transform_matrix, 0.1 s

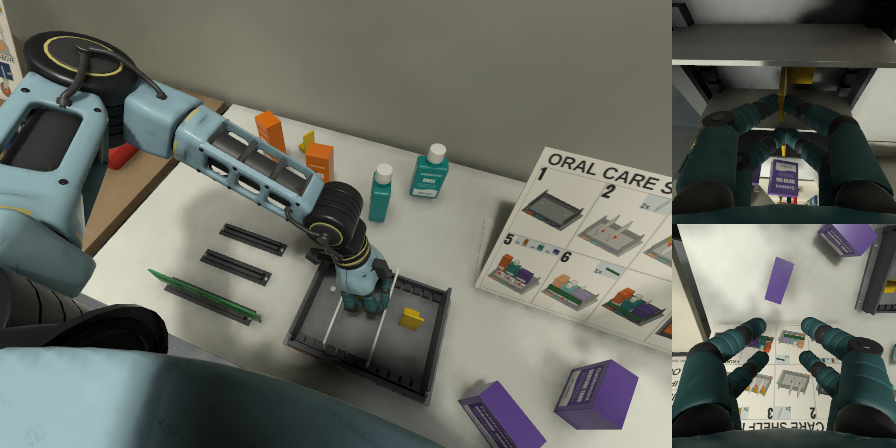R 341 -335 1155, 0 0 -100, 0 100 0, 30, tips 19 -23 131, 19 23 131, -19 23 131, -19 -23 131. L 322 34 934, -6 -37 -93, 100 -2 -5, 0, tips 18 5 129, 19 -9 130, -19 -3 130, -19 6 130. Base. Head 22 57. Camera 116 24 1482, 51 20 -84, 37 -93 0
right matrix: -1.000 0.000 0.001 0.341 0.000 1.000 0.002 -0.335 -0.001 0.002 -1.000 1.155; gripper: 0.030; thumb: 0.019 -0.023 0.131; index: 0.019 0.023 0.131; middle: -0.019 0.023 0.131; ring: -0.019 -0.023 0.131
left matrix: 0.002 0.998 -0.059 0.322 0.931 -0.024 -0.365 0.034 -0.366 -0.054 -0.929 0.934; gripper: 0.000; thumb: 0.018 0.005 0.129; index: 0.019 -0.009 0.130; middle: -0.019 -0.003 0.130; ring: -0.019 0.006 0.130
base: 0.000 0.000 0.000
head: 0.378 0.994

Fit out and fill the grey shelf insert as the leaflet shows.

right matrix: -1.000 0.000 -0.001 0.342 0.000 1.000 0.002 -0.335 0.001 0.002 -1.000 1.155
left matrix: 0.002 0.998 -0.059 0.322 0.927 -0.023 -0.373 0.034 -0.374 -0.054 -0.926 0.938; thumb: 0.018 -0.021 0.111; index: 0.019 0.031 0.097; middle: -0.019 0.035 0.096; ring: -0.019 -0.032 0.098
